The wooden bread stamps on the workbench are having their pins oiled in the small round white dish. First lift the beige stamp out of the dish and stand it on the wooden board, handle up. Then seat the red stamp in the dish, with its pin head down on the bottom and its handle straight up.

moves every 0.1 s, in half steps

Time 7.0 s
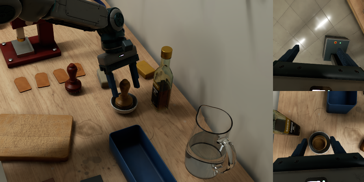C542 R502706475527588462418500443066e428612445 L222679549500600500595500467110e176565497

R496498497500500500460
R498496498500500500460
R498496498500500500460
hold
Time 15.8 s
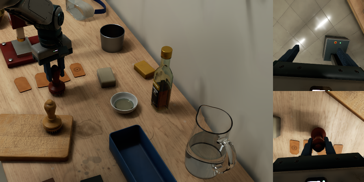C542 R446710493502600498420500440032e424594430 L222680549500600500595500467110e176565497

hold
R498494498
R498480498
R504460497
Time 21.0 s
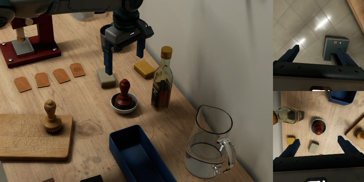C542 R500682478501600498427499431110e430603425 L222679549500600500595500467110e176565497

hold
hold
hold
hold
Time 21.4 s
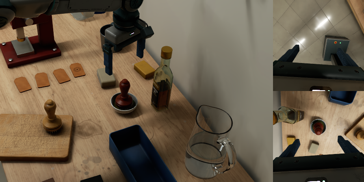C542 R500682478501600498427499431110e430603425 L222679549500600500595500467110e176565497

hold
hold
hold
hold
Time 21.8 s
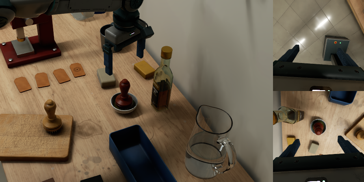C542 R500682478501600498427499431110e430603425 L222679549500600500595500467110e176565497

hold
hold
hold
hold
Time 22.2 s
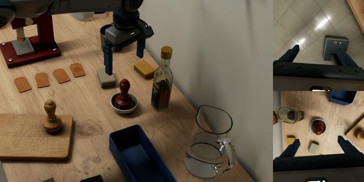C542 R500682478501600498427499431110e430603425 L222679549500600500595500467110e176565497

done
